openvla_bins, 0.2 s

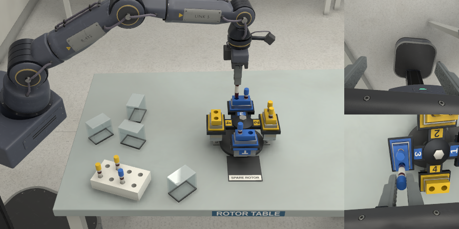R 201 -110 1410, 5 77 64, -4 64 -77, 14. L -591 -501 1681, 5 77 63, 89 26 -38, 110. Base. Camera 1015, -5 -77 -64

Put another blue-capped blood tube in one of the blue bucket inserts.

129 138 136 128 128 128 15 128 128 128 128 128 128 255 128 128 128
